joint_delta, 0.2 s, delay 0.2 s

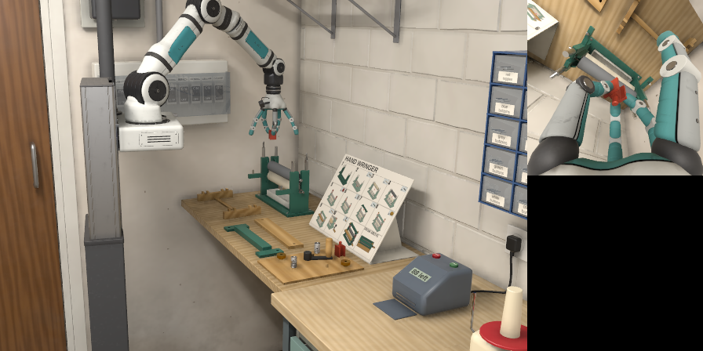R joints -30 37 90 0 53 -53, 570 298 1163, -1 -1 -100, 11 99 -1, 24, tips 0 -19 146, 89 -29 145, 12 17 146, -12 17 145, -90 -29 145. Torso joints 906. Base. Camera -76 -2045 1598, 24 94 -25, 97 -25 1

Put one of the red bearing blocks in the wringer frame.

R435608309505582477486t500515492i501499500m496488494r503488495l500500500 B500500500
